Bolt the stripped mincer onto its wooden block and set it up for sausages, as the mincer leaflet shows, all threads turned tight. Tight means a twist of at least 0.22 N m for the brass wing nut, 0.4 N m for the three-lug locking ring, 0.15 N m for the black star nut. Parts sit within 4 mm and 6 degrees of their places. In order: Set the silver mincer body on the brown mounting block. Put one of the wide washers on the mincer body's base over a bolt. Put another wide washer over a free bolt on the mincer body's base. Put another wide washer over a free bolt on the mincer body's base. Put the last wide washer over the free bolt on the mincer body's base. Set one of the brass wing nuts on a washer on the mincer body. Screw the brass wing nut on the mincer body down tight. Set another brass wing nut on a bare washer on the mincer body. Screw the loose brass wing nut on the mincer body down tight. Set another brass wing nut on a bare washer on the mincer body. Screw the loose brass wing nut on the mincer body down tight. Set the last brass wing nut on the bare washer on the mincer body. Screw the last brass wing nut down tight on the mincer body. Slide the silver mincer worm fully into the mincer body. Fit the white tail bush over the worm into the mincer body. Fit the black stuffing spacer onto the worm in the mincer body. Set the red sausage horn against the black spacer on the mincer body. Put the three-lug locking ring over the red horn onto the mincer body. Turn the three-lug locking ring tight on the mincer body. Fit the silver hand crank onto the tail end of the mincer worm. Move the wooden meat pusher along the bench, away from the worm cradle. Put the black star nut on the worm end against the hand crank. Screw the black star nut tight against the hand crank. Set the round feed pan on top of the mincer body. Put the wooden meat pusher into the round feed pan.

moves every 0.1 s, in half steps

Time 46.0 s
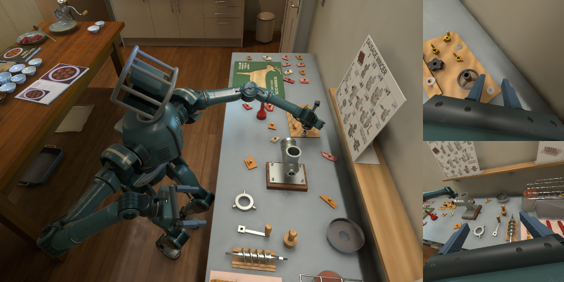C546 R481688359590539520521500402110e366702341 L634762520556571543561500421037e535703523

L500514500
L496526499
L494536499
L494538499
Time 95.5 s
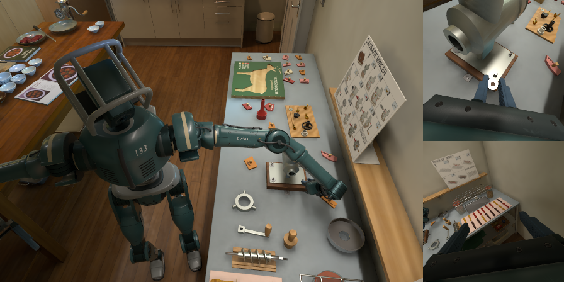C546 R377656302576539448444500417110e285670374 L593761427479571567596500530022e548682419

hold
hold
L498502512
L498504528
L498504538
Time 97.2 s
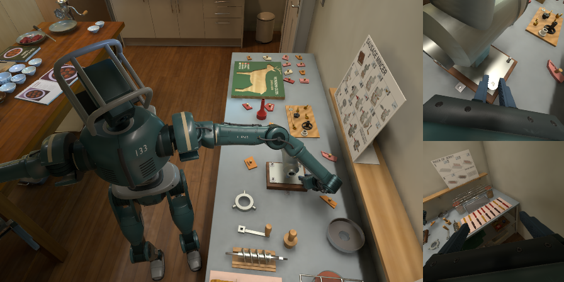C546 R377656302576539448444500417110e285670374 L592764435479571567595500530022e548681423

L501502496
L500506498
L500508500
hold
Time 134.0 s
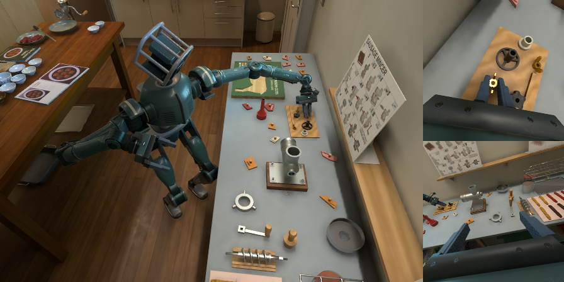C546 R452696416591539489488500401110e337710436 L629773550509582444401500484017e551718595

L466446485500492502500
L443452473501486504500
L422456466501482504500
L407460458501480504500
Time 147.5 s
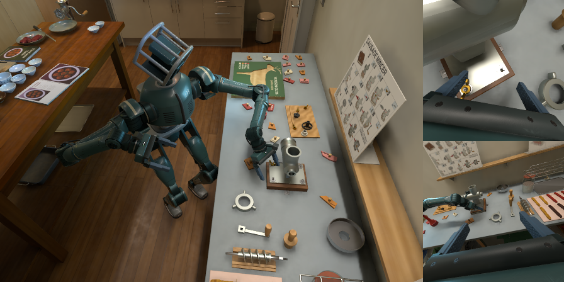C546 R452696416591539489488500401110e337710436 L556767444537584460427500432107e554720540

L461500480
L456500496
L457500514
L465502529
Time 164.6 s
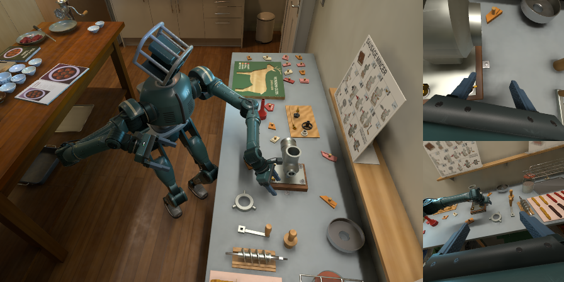C546 R452696416591539489488500401110e337710436 L560766422553582478462500407073e535719510

L459500488
L456502508
L455502516
L460502522
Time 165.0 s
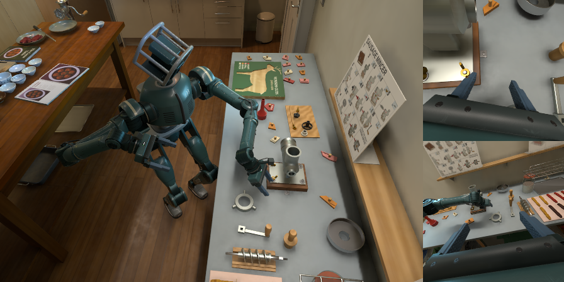C546 R452696416591539489488500401110e337710436 L550766423553582477461500408073e535720510

L481500536
L502500543
L518502543
L528502532
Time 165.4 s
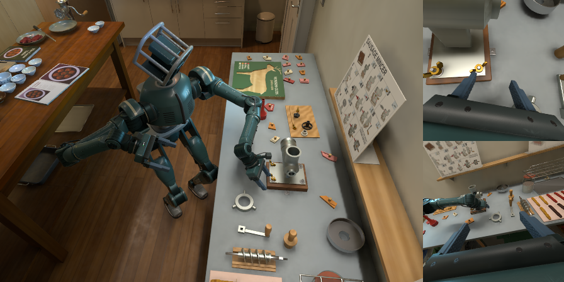C546 R452696416591539489488500401110e337710436 L551766431553582477461499408072e540720516

L538502514
L545500495
L547500485
L538500475
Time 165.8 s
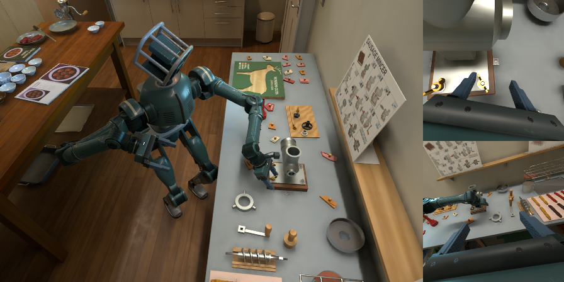C546 R452696416591539489488500401110e337710436 L560766430553582478462500408073e542720517

L521500467
L502500458
L486500456
L473500464
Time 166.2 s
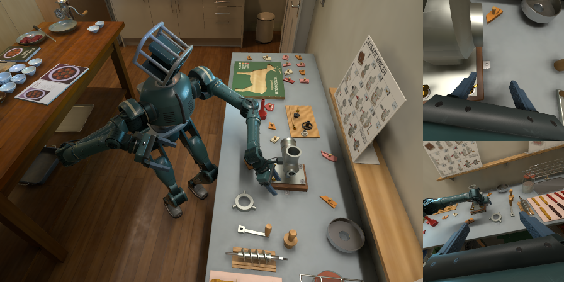C546 R452696416591539489488500401110e337710436 L560766423553582478462500407073e536720510

L462500484
L455502503
L453502515
L457502520
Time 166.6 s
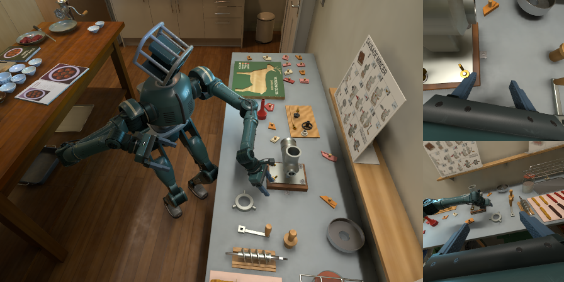C546 R452696416591539489488500401110e337710436 L551766423553582477461500408073e535720509

L475500533
L496500542
L511502546
L525502536
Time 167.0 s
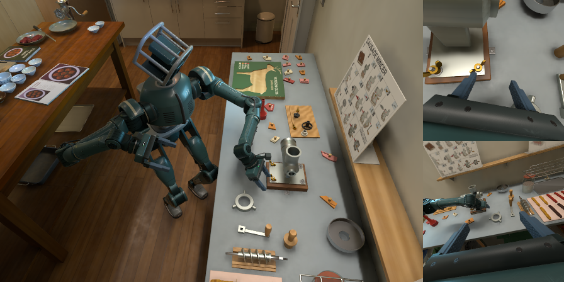C546 R452696416591539489488500401110e337710436 L550766431553582477461499408072e540720515

L538502518
L545500497
L546500487
L540500478
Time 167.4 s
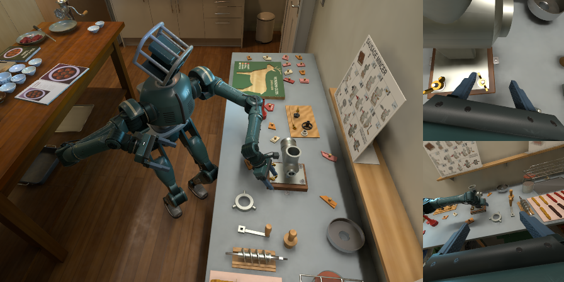C546 R452696416591539489488500401110e337710436 L559767431553582478462500408073e542720518

L527500470
L511500467
L503498478
hold
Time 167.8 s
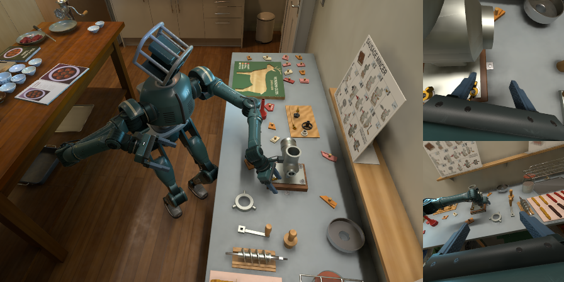C546 R452696416591539489488500401110e337710436 L562767426553582478462500408073e538720513

hold
hold
L489502482
L478502468
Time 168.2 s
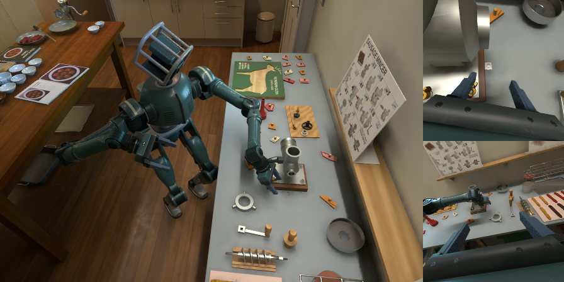C546 R452696416591539489488500401110e337710436 L561767424553582478462500408073e537720512

L463502474
L457502492
L452502507
L453502515
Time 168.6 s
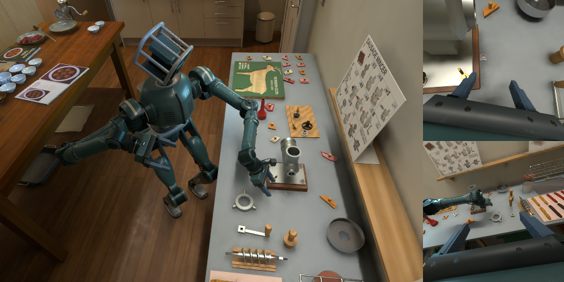C546 R452696416591539489488500401110e337710436 L552766423553582477461500408073e534720509

L462502527
L484500538
L504502543
L518502541
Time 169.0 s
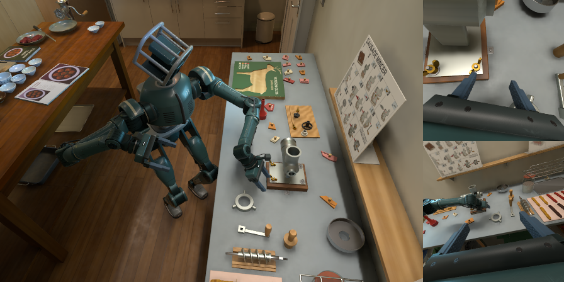C546 R452696416591539489488500401110e337710436 L549767430553582477461499408072e539720514

L530502527
L543500508
L548500493
L547500485
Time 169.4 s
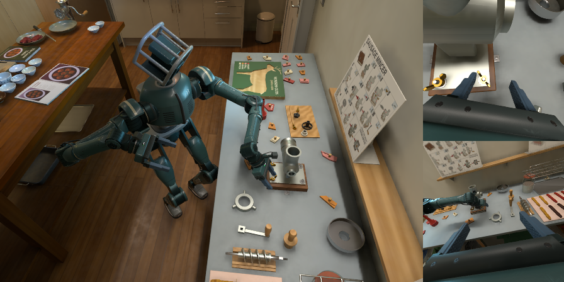C546 R452696416591539489488500401110e337710436 L558767431553582478462500408073e542721518

L534500473
L519500464
L500500458
L484500457
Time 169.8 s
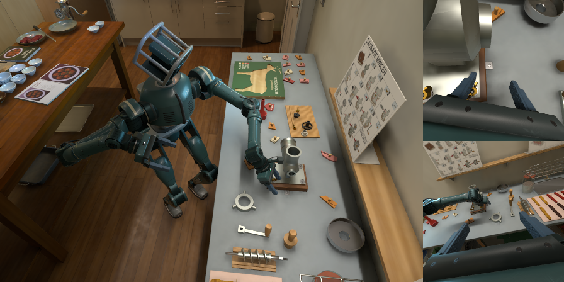C546 R452696416591539489488500401110e337710436 L561767424553582478462500407073e537720512

L468500471
L458500486
L453502503
L454502513
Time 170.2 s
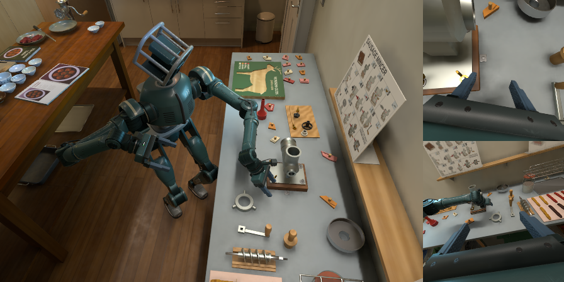C546 R452696416591539489488500401110e337710436 L553767422553582478461500408073e534720509

L458504524
L475502535
L496502544
L514502544
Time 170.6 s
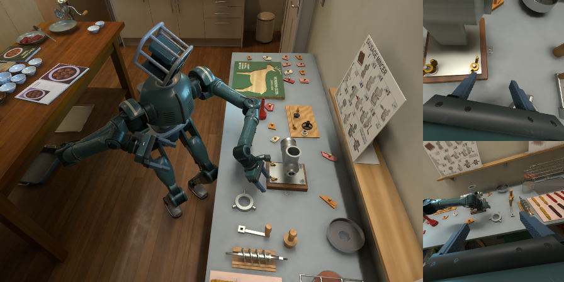C546 R452696416591539489488500401110e337710436 L549767429553582477461499408072e539721514

L530502531
L540500514
L545500499
L546500487
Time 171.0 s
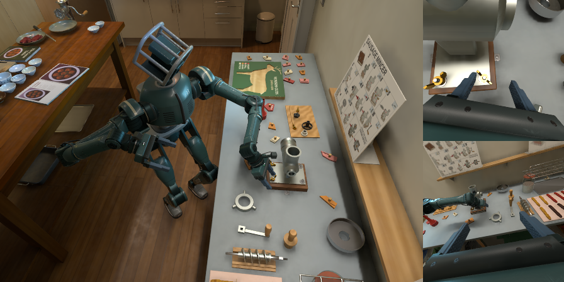C546 R452696416591539489488500401110e337710436 L557767432553582478462500408073e542721518

L536500473
L525500467500500500500
L510498471
L501498480
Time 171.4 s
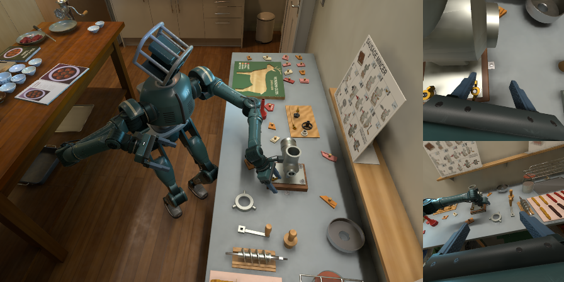C546 R452696416591539489488500401110e337710436 L562767426553582479462500407073e538720514

L494500485
L492500485
hold
hold
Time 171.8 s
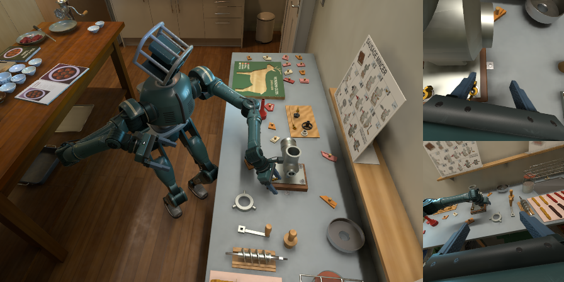C546 R452696416591539489488500401110e337710436 L562767426553582479463501407074e537720512

hold
hold
hold
L490500482
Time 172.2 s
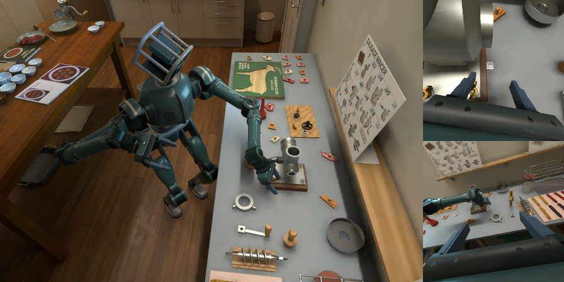C546 R452696416591539489488500401110e337710436 L562767426553582480463501407074e537720512

L487500478
L483500475
L480498473
hold
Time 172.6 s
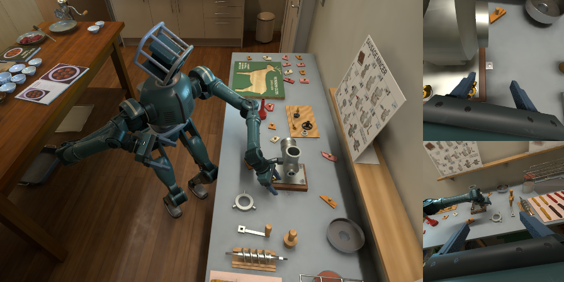C546 R452696417591539489488500401110e337710436 L562767425554582481464502407076e535720510

L479498475494504501507
hold
hold
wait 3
L476498474
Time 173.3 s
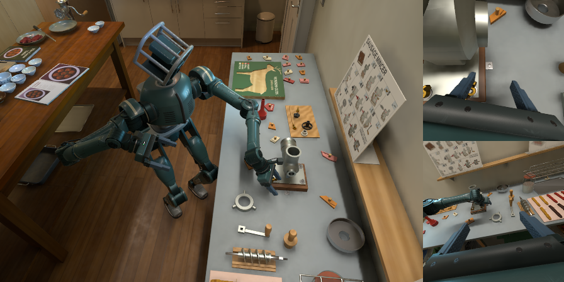C546 R452696417591539489488500401110e337710436 L562767425554582481464502407076e535720510

L472498472
hold
hold
hold
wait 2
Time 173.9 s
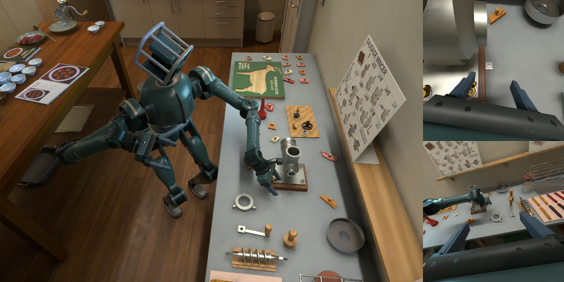C546 R452696417591539489488500401110e337710436 L562767425555581481464503407077e535720510

L483496481
L492490489
L497470495
L495450503496506501490
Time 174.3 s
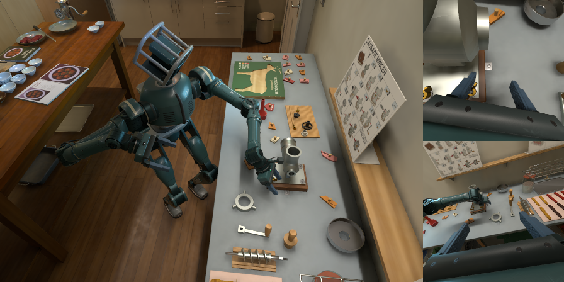C546 R452696416591539489488500401110e337710436 L562765424554582479463500407074e537719511

L485454536496508497463
L477466571495510495500
L470478595495514493500e565492597
L464482604495516493500e559492606
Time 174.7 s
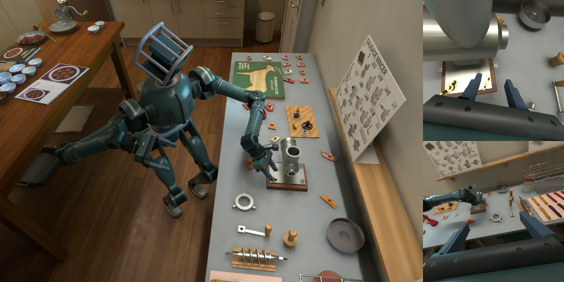C546 R452696416591539489488500401110e337710436 L557757437554579471455498411046e547716525

L465486610495518491500e551490609
L471486613495522491500
L485486613497526493500
L499486615501532494500
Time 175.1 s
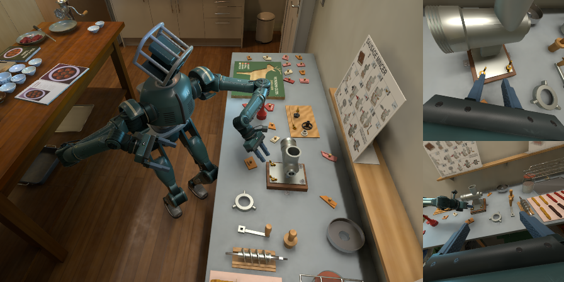C546 R452696416591539489488500401110e337710436 L552754460553574459441498419037e556715550

L515488614505538495500
L528488611507542495500
L538490611509544495500
L540490609509546495500
